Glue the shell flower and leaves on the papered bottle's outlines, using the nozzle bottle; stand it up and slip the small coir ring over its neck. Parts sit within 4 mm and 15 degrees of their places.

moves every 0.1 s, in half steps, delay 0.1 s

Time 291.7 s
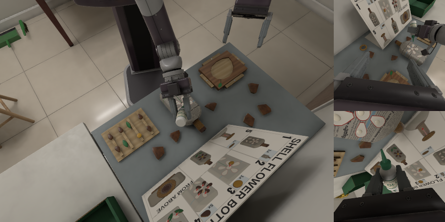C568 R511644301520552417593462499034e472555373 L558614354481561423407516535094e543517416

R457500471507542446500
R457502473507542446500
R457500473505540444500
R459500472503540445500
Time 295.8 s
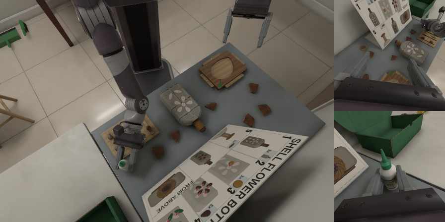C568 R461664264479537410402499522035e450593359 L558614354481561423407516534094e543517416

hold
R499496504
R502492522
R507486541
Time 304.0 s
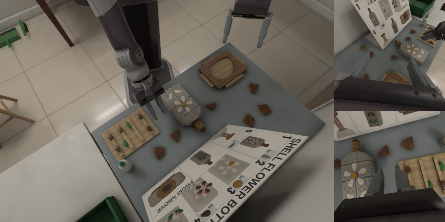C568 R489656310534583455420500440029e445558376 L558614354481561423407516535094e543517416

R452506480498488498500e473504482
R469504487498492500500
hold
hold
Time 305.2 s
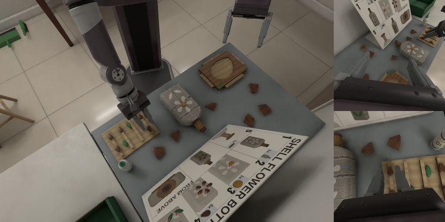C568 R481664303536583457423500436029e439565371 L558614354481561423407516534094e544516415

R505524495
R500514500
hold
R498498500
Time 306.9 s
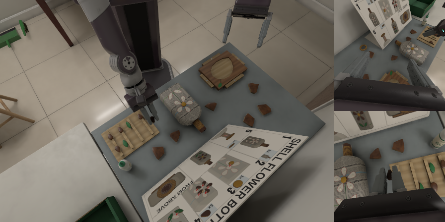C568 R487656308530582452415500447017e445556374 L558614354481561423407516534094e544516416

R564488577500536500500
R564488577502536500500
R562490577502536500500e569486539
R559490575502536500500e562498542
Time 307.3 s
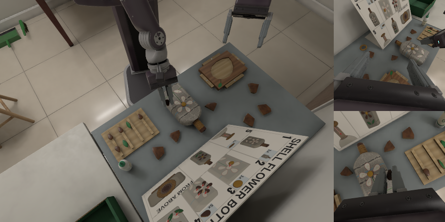C568 R501653323516582446404500471017e459550382 L558614354481561423407516534094e544517415

R554490570502532500500e554502542
R540492554502524500500e541504530
R526494536500516500500e528504520
R514496520500510500500e516504510
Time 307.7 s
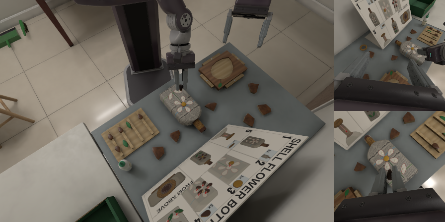C568 R512651337503583444400500494017e470550390 L558614354481561423407516534094e544516415

R506498509e509500503
Le498502502
hold
hold
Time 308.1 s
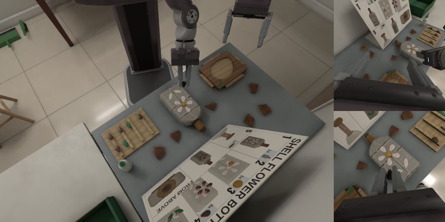C568 R514651339501583444400500499017e473550392 L558614354481561423407516534094e544516415

hold
R497508482500502500500
R496516462
R498526450500504498500
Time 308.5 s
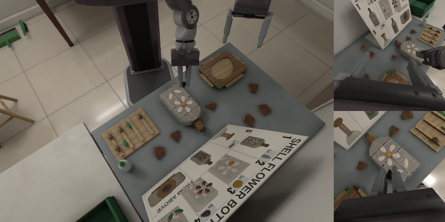C568 R514651338500583444400500499017e473551391 L558614354481561423407516534094e543517416

R498530450
R497530468
R498524488
R500512500
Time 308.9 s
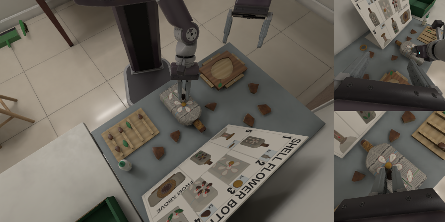C568 R514658329499583444400500501017e474558385 L558614354481561423407516534094e543517416

hold
hold
hold
R496498501500502500510
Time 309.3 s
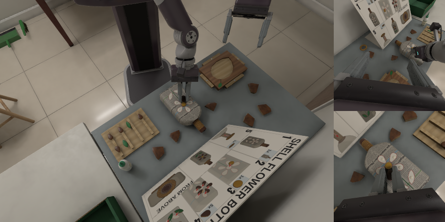C568 R514660328500583444400500501017e474560385 L558614354481561423407516534094e543517416

R496498503500502500509
R498498502500500500500
hold
R498496500
R494478501500498500500
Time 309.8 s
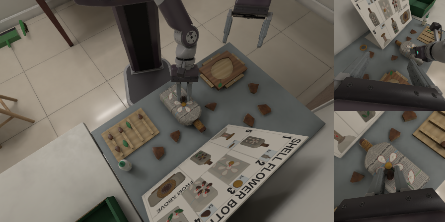C568 R514659329499583444400500501026e474560385 L558614354481561423407516534094e543517416

R488460498500494500500
R470460489502482500500
R448476480502470502503
R436492478503464504500
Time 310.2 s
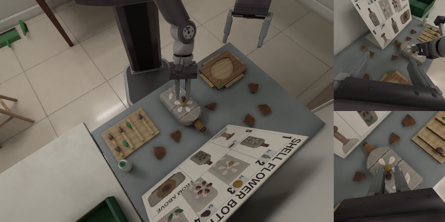C568 R511654327503583445400500495026e471553384 L558614354481560423407516535094e543517416

R432502479505462503500
R432506479505462503500
R432506481505462503500
R432506481504462501500
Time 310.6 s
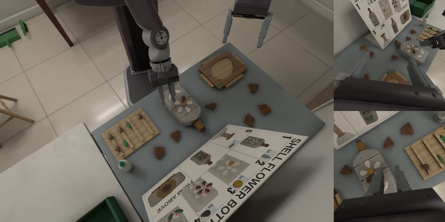C568 R498654323516585450405499468029e458549381 L558614354481561423407516535094e543517416

R432506479504462501500
R430506481505462503500
R432508481505462503500
R436522480504464501500
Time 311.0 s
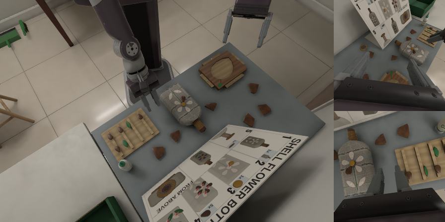C568 R484655318528587459418499442029e445549377 L558614354481560423407516535094e544517416

R444538481502468502500
R465542486500478502500e481534469
R487540492e496534478 Le502500500
R499524496500498500500e501524492 Le504500499
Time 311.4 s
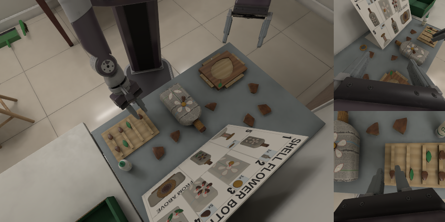C568 R473662314535588469434500425029e437555371 L558614354481561423407516534094e544517416

hold
hold
hold
R498500500500508500500
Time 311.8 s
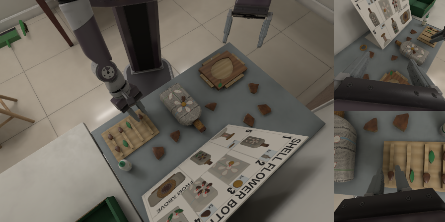C568 R473665314536588469435500424029e437558370 L558614354481560423407516534094e544516416

R500502498500516500500
R501506496500522500500
R501508496500524500500
R500512498500516500500
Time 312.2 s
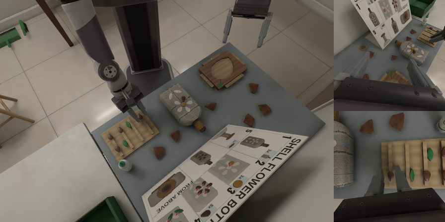C568 R473666313532588466427500431029e438559370 L558614354481561423407516534094e544516415

R500512500498508500500
R498508502498504500500
R498502502
hold
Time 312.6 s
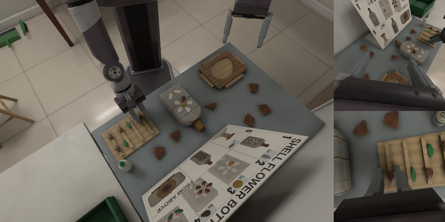C568 R474669313529588463422500438029e440561371 L558614354481561423407516534094e544516415

hold
R498498500500500500485
hold
R498498502
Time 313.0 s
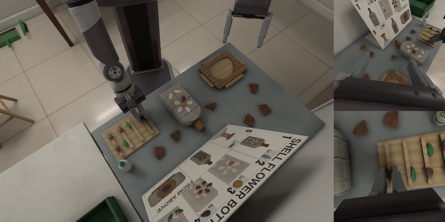C568 R474669313529588463422500438017e440561371 L558614354481561423407516534094e544516415

hold
R500494502500500500497
R500478502500498500497
R502458502500496500497
R515444506500486500497
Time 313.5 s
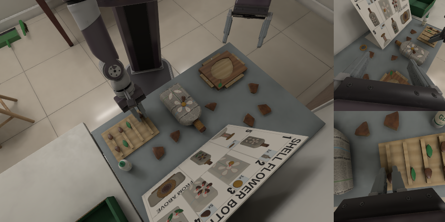C568 R474666313529588463422500437017e440560371 L558614354481561423407516534094e544516415

R530440509500474500497
R538454512500466500497
R545472513502462500497
R545486515502460500497
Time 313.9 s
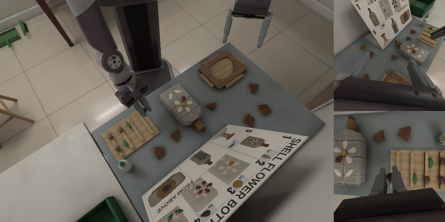C568 R480656315536588469436499423017e441550370 L558614354481561423407516534094e544516415

R545490515500460500500
R545490513500460498497
R543490513500460498497
R543492515500462500500
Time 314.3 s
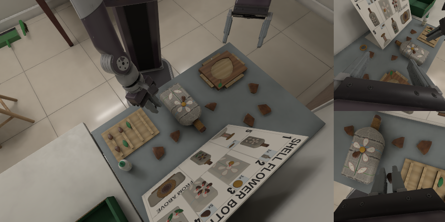C568 R490654317543588481461500408017e445548367 L558614354481561423407516534094e544516415

R543492515500462500500
R543492513500462500500
R541492513500460498500
R541492515500460498500
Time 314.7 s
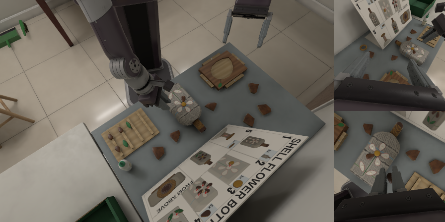C568 R500653320546589494488500401017e449550364 L558614354481561423407516534094e544516416

R541492513500462498500
R541492513500462500500
R539492514500462500500
R532494511500468500500
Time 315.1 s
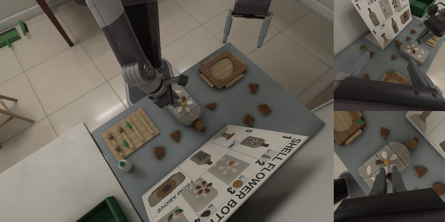C568 R509651323546589508517500401017e454553362 L558614354481561423407516534094e544516416

R524494510500476498500
R513496506500486498497
R505496503500494500497
hold
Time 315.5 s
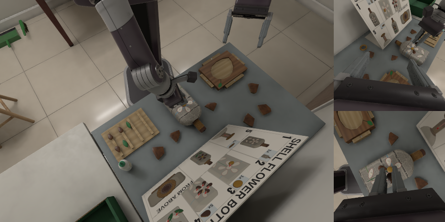C568 R514651324544588515532500405017e457556360 L558614354481561423407516534094e544516416

hold
hold
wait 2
R516508510500498498500
R535518516500494498500
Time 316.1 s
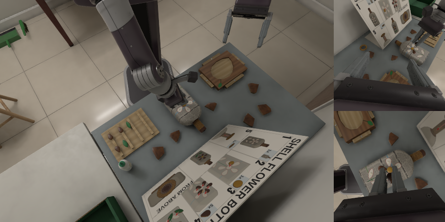C568 R514651324544588515532500405017e457557360 L558614354481561423407516534094e544516416

R548526520500492500500
R548530518500494500500
R531530513500496498500
R509524507
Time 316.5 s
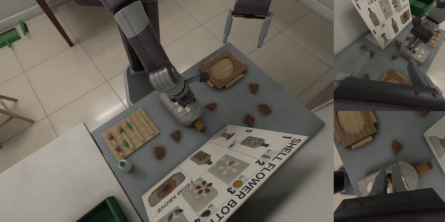C568 R524657328543588517537500407017e463564361 L558614354481561423407516534094e544516416

R498512502
R496504503
hold
hold
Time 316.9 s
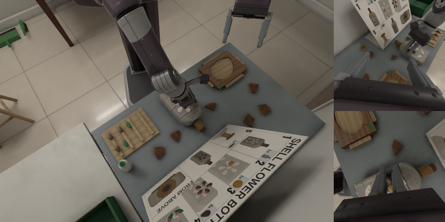C568 R524660328544588517537500407017e464567361 L558614354481561423407516534094e544516416

R498498500500500500509
R498498500
hold
hold
R498494502
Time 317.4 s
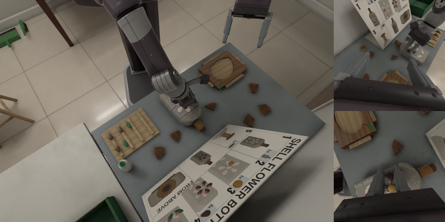C568 R524660328544588517537500407026e464567361 L558614354481561423407516534094e544516416

R496478501500502500500
R489462498500504500500
R468460489500514498500
R444472481500526498500
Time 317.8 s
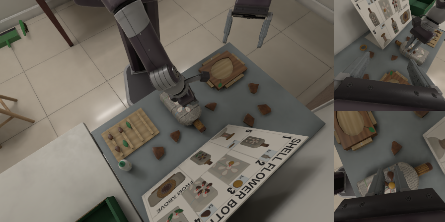C568 R523655327545588516535499406026e463563361 L558614354481561423407516535094e544516416

R429486475500534498500e454466506 Le502500500
R425496474500536498503
R422502472500538498500
R424504472500538498500
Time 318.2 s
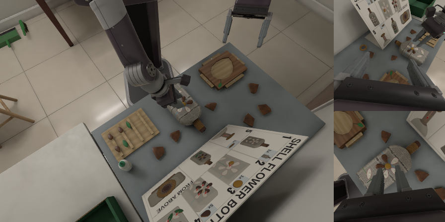C568 R509653322549587504511499401029e454555362 L558614354481561423407516535094e544516415

R422506472500536498500
R422504472499536496500
R422504472499536496500
R422504472500538498500
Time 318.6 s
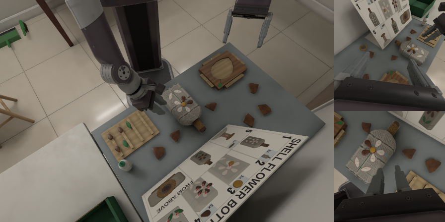C568 R493654316551586490484499401029e445552363 L558614354481561423407516535094e544516415

R422504472500538498500
R422504472500536498500
R422504472500536498500
R420504473500538498500
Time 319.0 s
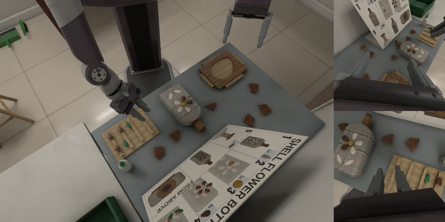C568 R477655310548585477458500409029e436552364 L558614354481561423407516535094e544516415

R420504473498538498500
R422506472498536498500
R429520473500534498500
R441534475500530498500
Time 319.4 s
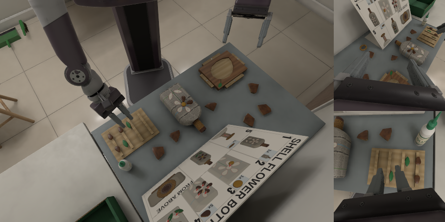C568 R460656304542584464435500424029e429553366 L558614354481561423407516535094e544516415

R464542482500520500500
R488538490
R499522496498502500500
hold
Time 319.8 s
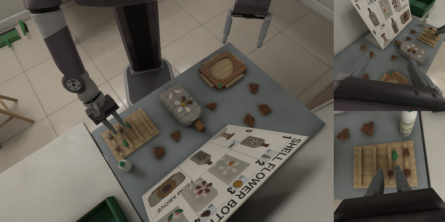C568 R454665301538584460427501432029e426560365 L558614354481561423407516534094e544516415

R500498502
hold
hold
hold
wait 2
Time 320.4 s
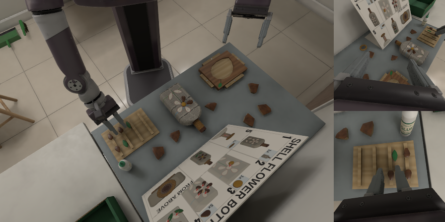C568 R454665301537583460426500432029e426561365 L558614354481561423407516534094e544516415

R500498502
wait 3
R501504496500508500500
R503510493500514500500
R503514495500512500500
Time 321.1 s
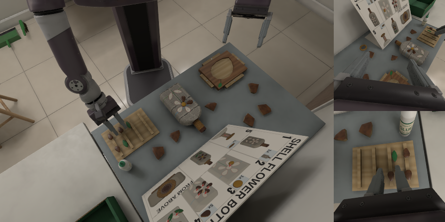C568 R455666300536584458424500435029e427562365 L558614354481561423407516534094e544516415

R502516500500508500500
R500510500
hold
hold
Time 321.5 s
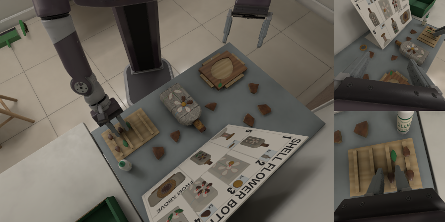C568 R455669299534584457421500439029e428565365 L558614354481561423407516534094e544516415

R500496500500500500485
hold
hold
R498500502
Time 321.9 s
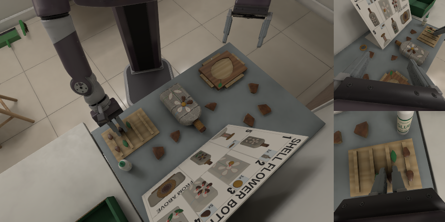C568 R455669299534584457421500439017e428565365 L558614354481561423407516534094e544516415

R498496502500500500497
R498478502500500500497
R502458502498502500500
R518442509500510500500
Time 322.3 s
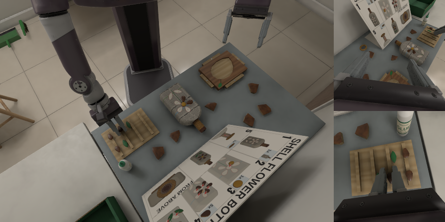C568 R455666299534584457421500439017e428563365 L558614354481561423407516534094e544516415

R535436516500520500500
R550452522502530500500
R559474525502536500500
R561488524500536500500
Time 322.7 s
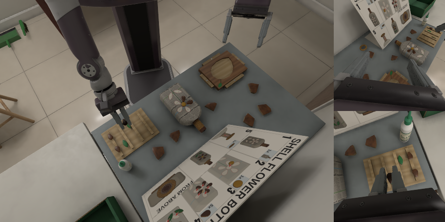C568 R463655302526584452412500453017e433553371 L558614354481561423407516534094e544516415

R561492526500536498500
R562494528500536498500e552500518
R560492529500536500500 Le496502503
R559492527500538500500
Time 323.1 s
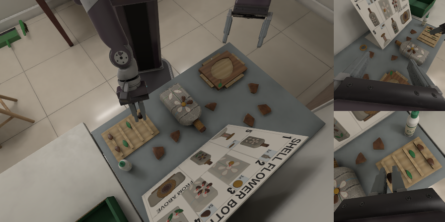C568 R476654307512584446402500478017e443554377 L558614354481561423407516534094e544516415

R560494529502538498500
R560492529500536498500
R560494529500536500500
R560494529500536500500
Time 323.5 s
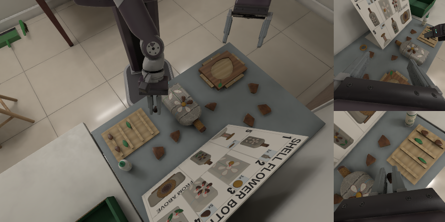C568 R489653313497583445400500506017e456554379 L558614354481561423407516534094e543517416

R560494529502536500500
R558492529502536500500
R558492529500536498500
R558494531500536498500
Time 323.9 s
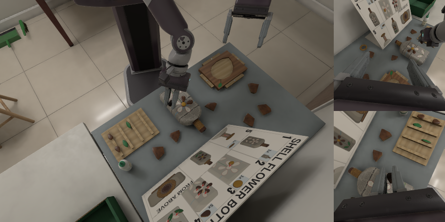C568 R502651319482584449406500533017e468558380 L558614354482561423407516534094e543517416

R556494529500534498500
R547494525500528500500
R534496519500522500500
R518496511500512498500
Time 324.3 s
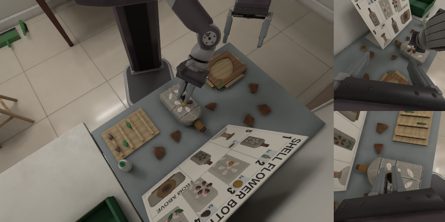C568 R513651324470584454416500554017e478566382 L558614354482561423407516534094e543517416

R507498505500506498500
hold
hold
hold
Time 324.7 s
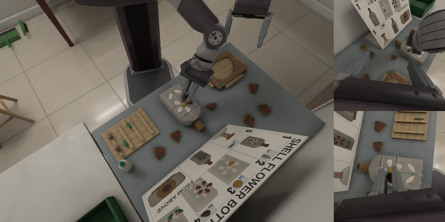C568 R515651325469584455418500558017e481569382 L558614354481561423407516534094e543517416

hold
hold
R496496503
hold
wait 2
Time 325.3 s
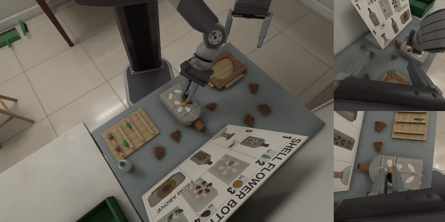C568 R515650325469584455418500558017e481569382 L558614354481561423407516534094e543517416

R486508486500502500500
R473518470
R467528459500504500500
R467532459498504500500
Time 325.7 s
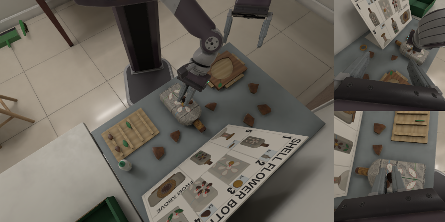C568 R512653321468584456419500559017e480570380 L558614354481561423407516534094e543517416

R475532474
R490524491
R498512500500500500500
R498504502
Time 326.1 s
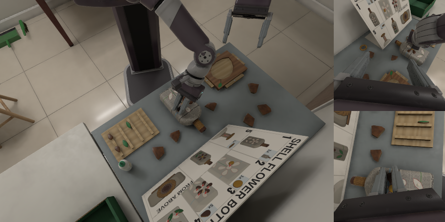C568 R508660316467583456420500560017e478576376 L558614354481561423407516534094e543517416

hold
hold
R496498501500500500510
R498498500500500500509
hold
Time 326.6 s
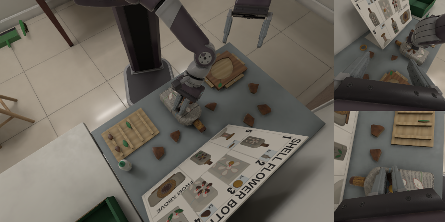C568 R508660316467584456420499560019e478577376 L558614354481561423407516534094e543517416

R498498502
R496494503
R494476501
R491460495500494498500
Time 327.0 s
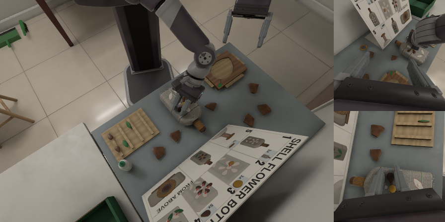C568 R508660316467584456420499560026e478577376 L558614354481561423407516534094e543517416

R475458484500482498500
R455472475498470500500
R446486470498464502500
R444496469500462502503
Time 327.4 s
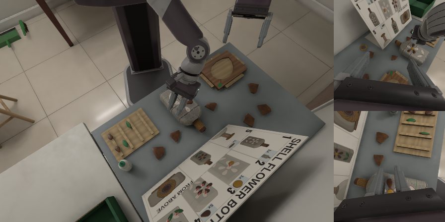C568 R503653313473583452413501550026e473566376 L558614354481560423407516535094e543517416

R444500469500462500500
R444502469500462500500
R444502469498462500500
R446502470498462500500
